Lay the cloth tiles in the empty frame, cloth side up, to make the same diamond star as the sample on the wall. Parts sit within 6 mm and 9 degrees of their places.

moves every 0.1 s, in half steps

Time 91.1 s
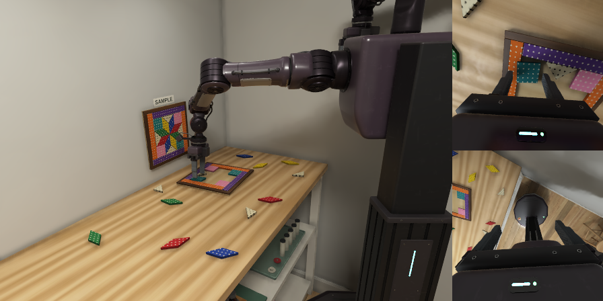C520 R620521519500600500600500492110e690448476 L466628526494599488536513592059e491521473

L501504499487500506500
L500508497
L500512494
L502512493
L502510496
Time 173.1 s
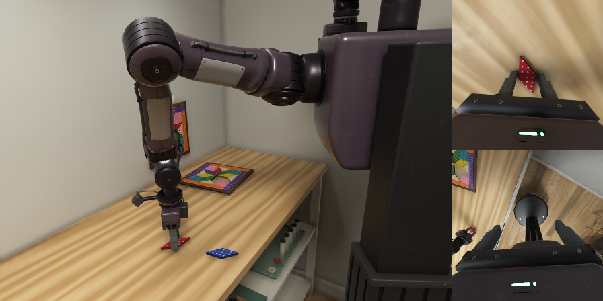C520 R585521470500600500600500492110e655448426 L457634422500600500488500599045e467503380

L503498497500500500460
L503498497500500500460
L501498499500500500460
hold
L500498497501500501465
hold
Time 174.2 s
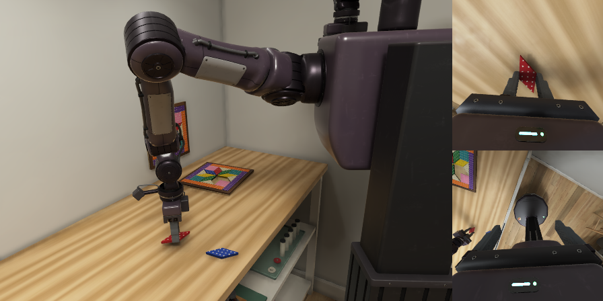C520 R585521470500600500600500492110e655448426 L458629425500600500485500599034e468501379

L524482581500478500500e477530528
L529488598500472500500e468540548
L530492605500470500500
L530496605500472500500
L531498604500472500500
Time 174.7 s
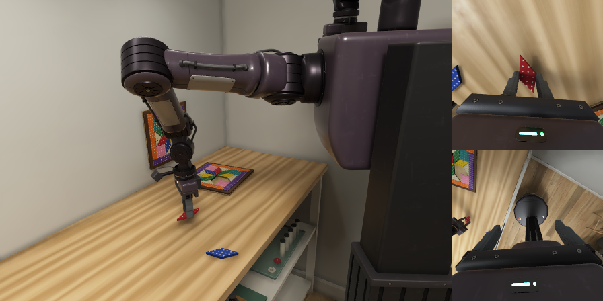C520 R585521470500600500600500492110e655448427 L465627451500600500461500592034e460511393

L531498604500470500500
L530498602500470500500
L530498602501472501500
L530498602501472501500
L530498605500470500500
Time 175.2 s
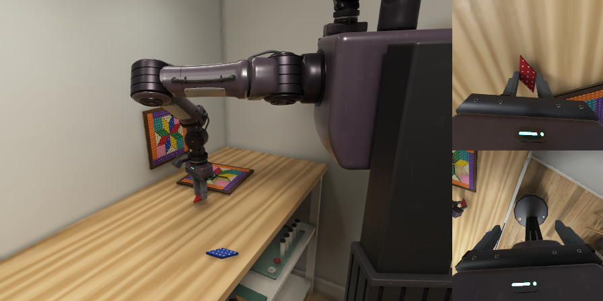C520 R585521470500600500600500492110e655448426 L473627480500600500437500578034e456520419

L530498605500470500500
L531498604501472501500
L530500602501472501500e530520599
L530502599501472501500e537512598
L526504589503474500500e539514586
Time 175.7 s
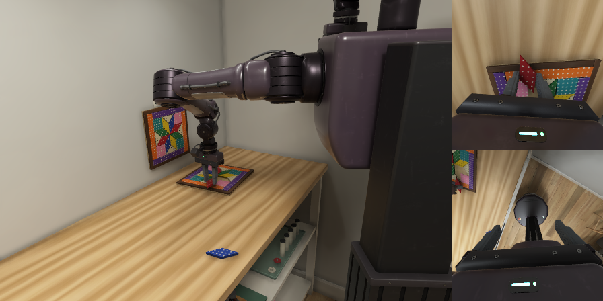C520 R585521470500600500600500492110e655448426 L481627509500600500418500558034e463526445

L521508575500478500500
L516508550500486500500
L511506530503492500500
L505502512503496500500
hold
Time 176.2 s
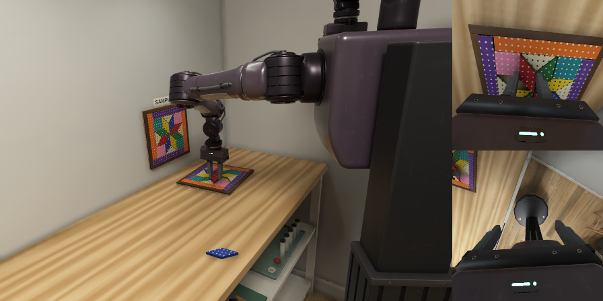C520 R585521470500600500600500492110e655448426 L484629523500600500412500547034e469529457

hold
hold
L501500499
L500502500
L501506499
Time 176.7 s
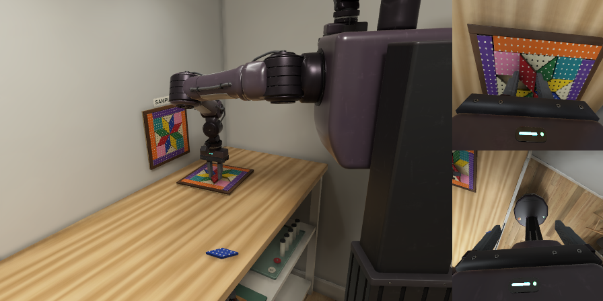C520 R585521470500600500600500492110e655448426 L484630523500600500412500547034e470529457

L502508496
L500506494
L499502493500500500510
L500498494500500500505
hold
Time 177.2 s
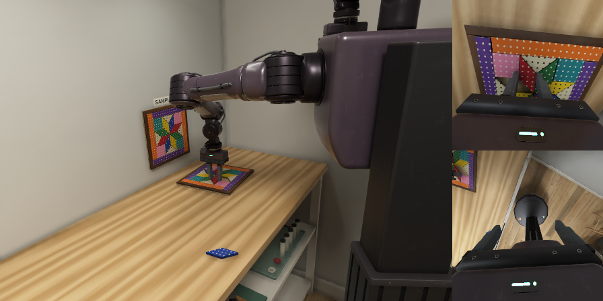C520 R585521470500600500600500492110e655448426 L484631522500600500412500547034e470530457

L502498496
hold
hold
hold
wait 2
L503486473500504500500
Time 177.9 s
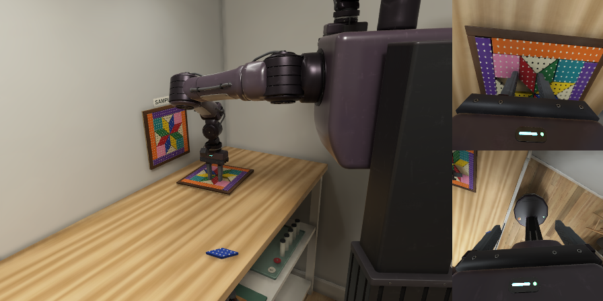C520 R585521470500600500600500492110e655448426 L484631522500600500412500548039e470530457

L504478445499510501506
L505476412500516500500
L508480389500522500500
L507486376500524500500
L510492376500524500500
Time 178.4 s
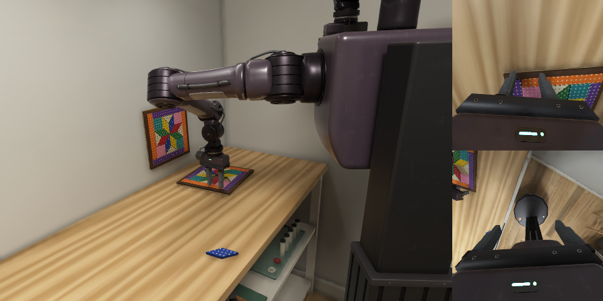C520 R585521470500600500600500492110e655448426 L485627495499600500422499563045e460525437

L510496376500524500500
L508498377499524499500
L508498377499524499500e491472406
L507498376500524500500e500472401
L508498377500524500500e508470401
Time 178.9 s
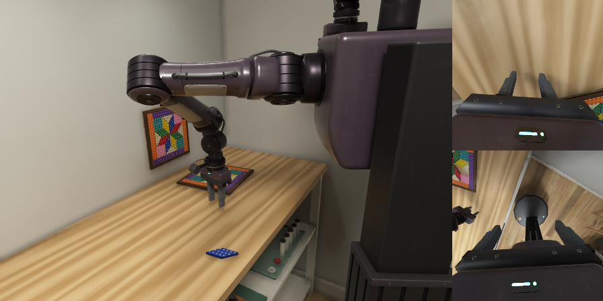C520 R585521470500600500600500492110e655448426 L487626461500600500438499579045e456517409

L510498376499524499500
L508500374499524499500
L507500376500524500500e538446407
L508504377500524500500e544444415
L508510380500524500500e546444429
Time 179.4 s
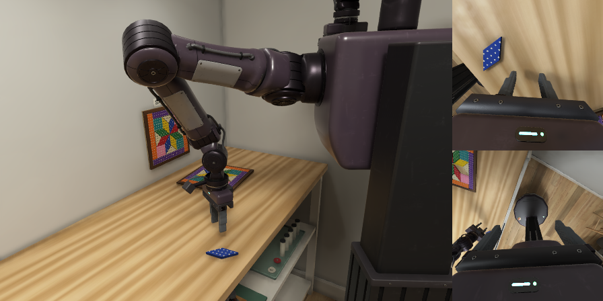C520 R585521470500600500600500492110e655448427 L489627427500600500458500591045e465503384

L507512391500520500500e536444465
L505512410500518500500e515444508
L502508436500514500500e501460528
L502506460500508500500e493478531
L502504482e493492519
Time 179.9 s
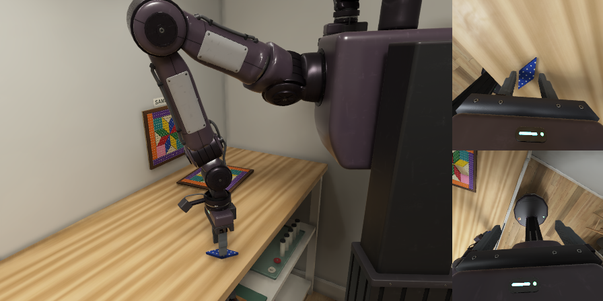C520 R585521470500600500600500492110e655448427 L490630409500600500469500595045e469491384

hold
hold
L503498497
hold
L506504500
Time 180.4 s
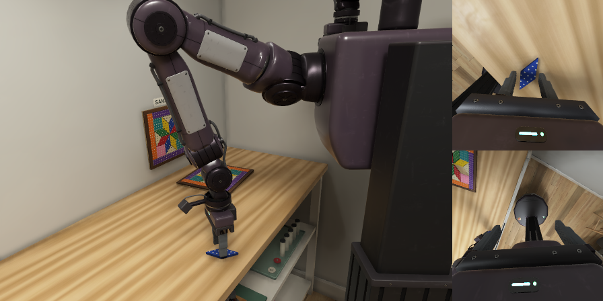C520 R586521470500600500600500492110e655448427 L490630409500600500469500595045e469491384

L507508502
L507510502
L506512500
L504512499
L503510497500500500460
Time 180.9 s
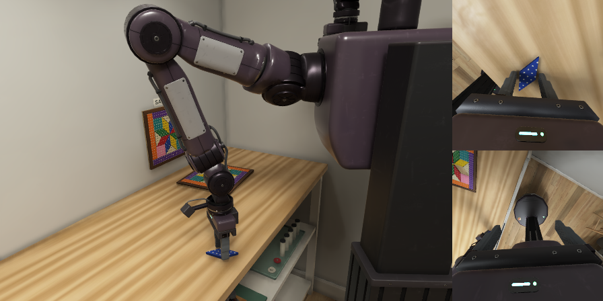C520 R585521470500600500600500492110e655448427 L491633409500600500469500595045e466495387

L501504499500500500460
L501500499500500500460
hold
L503498497501500501464
hold
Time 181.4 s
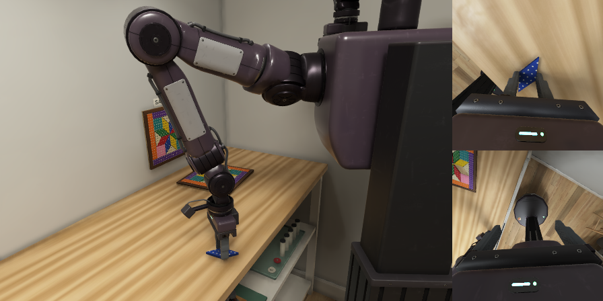C520 R585521470500600500600500492110e655448427 L492634409500600500469500595034e466496387

L501496499500500500500
L500484503
L502472511500502500500
L502470536500508500500
L502476562500512500500
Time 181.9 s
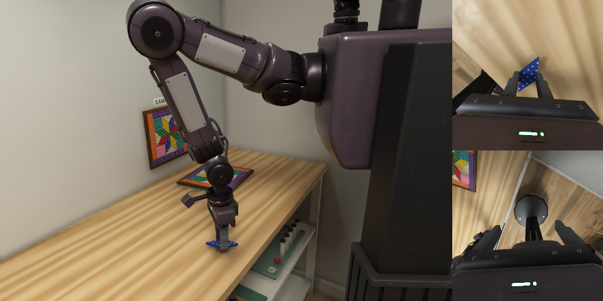C520 R586521470500600500600500492110e655448427 L491628415500600500473500596034e467492386

L503482591500518500500e479530524
L504488612500522500500e467550541
L502492622500524500500e461562562
L502496622500524500500e465568577
L503498621500524500500e471566582
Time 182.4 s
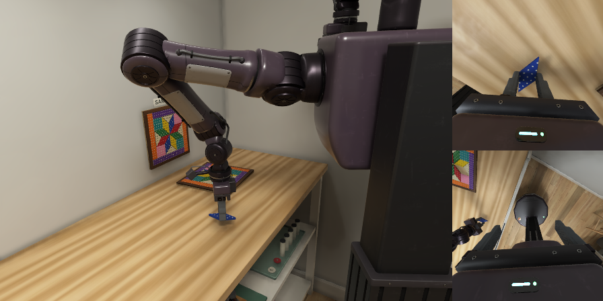C520 R585521470500600500600500492110e655448427 L492626447500600500494500600034e459505399

L505500619501526501500
L505500619501526501500
L505498619501524501500
L505498619500524500500
L503498621500524500500
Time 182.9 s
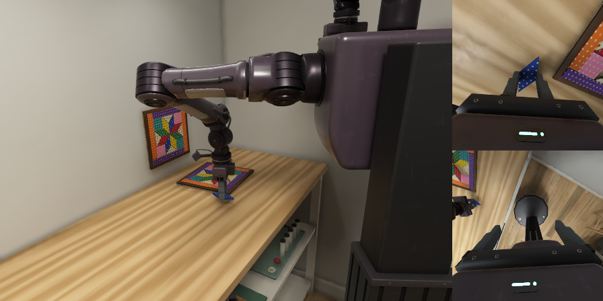C520 R585521470500600500600500492110e655448426 L492627480500600500518500598034e457521423

L502498619501524501500
L502498619501524501500
L505500619500524500500e535528593
L505502616501524501500e543524593
L503506605501522501500
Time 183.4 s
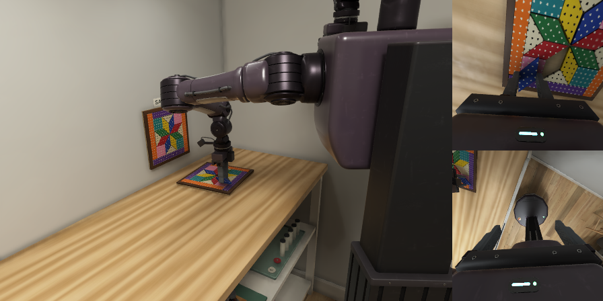C520 R585521470500600500600500492110e655448426 L493627513500600499540500592034e465531448

L502510584501518501500
L500508559503512500500
L499506535503506500500
L499502514
L501498501500502500500
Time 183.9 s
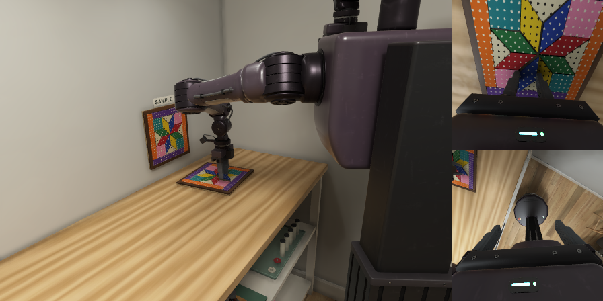C520 R585521470500600500600500492110e655448426 L493629525500600500547500588034e472534459

hold
hold
L502502496
L502504496
L500506497
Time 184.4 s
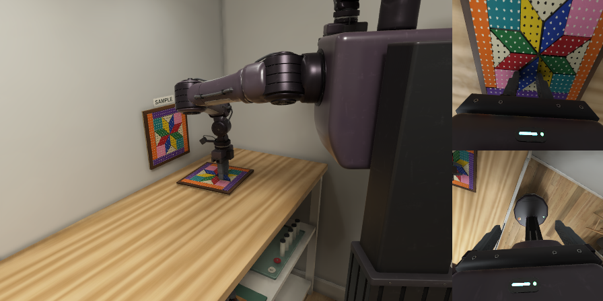C520 R585521470500600500600500492110e655448426 L493630525500600500547500588034e472534459

L500508497
L503506495
L505502493501500501510
L503498495501500501505
hold
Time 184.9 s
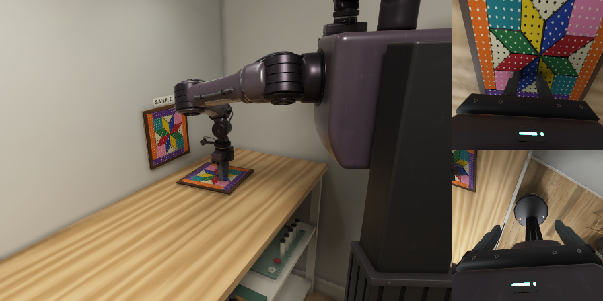C520 R585521470500600500600500492110e655448426 L493631525499600501547500588036e472535459

hold
hold
L501498499
hold
hold
hold
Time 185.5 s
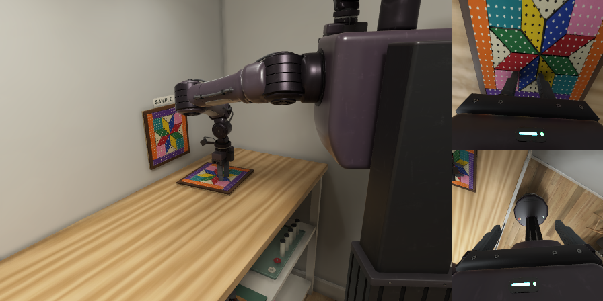C520 R585521470500600500600500492110e655448426 L493632525500600500547500588039e472535459

hold
hold
L500484494
L501470486500498500500
L498466464500494500500
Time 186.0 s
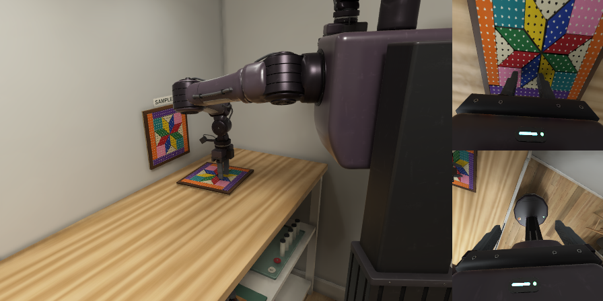C520 R585521470500600500600500492110e655448426 L493628523500600500546500589039e471534458

L496472439500490500540
L493478415500486500540
L493480396500482500540
L492480389500480500540
L492478389499480499540
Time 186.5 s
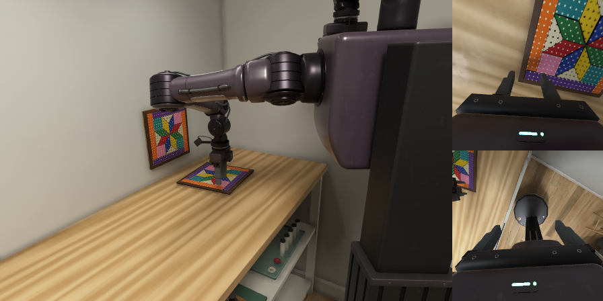C520 R585521470500600500600500492110e655448426 L491622497499600501532499595058e460527438

L491474390499482499540
L492470392500482500540
L494472403500484500530
L495476419499486499500
L497482443499490499500e500482449
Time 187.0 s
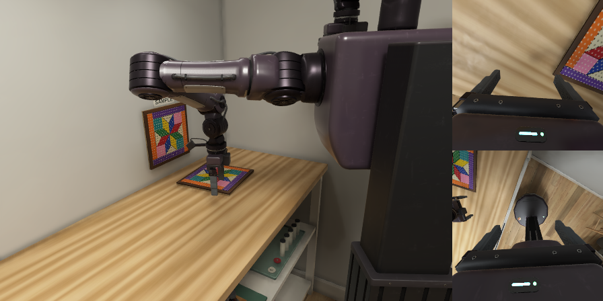C520 R585521470500600500600500492110e655448426 L488615472500600501517500599110e456515415

L499488466499494499500
L499494484
L502498493499500501500
hold
L501498499
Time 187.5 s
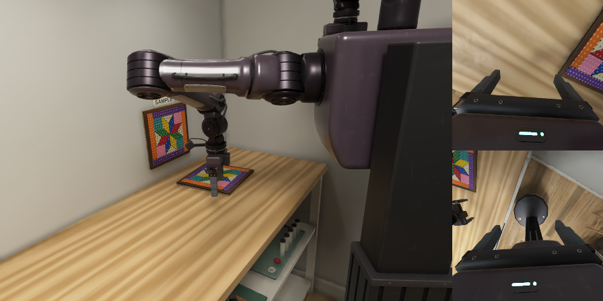C520 R585521470500600500600500492110e655448427 L488614469500600500515500599110e456514410

hold
hold
hold
hold
hold
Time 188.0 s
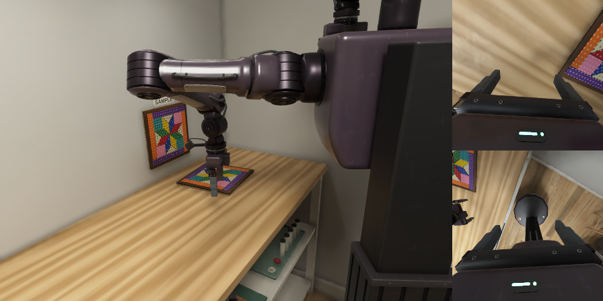C520 R585521470500600500600500492110e655448427 L488614469500600500515500599110e456514410

hold
hold
hold
hold
hold
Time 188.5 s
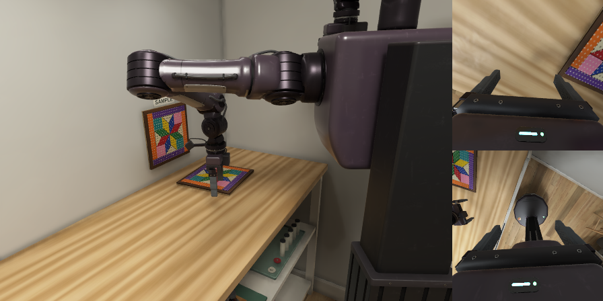C520 R585521470500600500600500492110e655448427 L488614469500600500515500599110e456514410

done
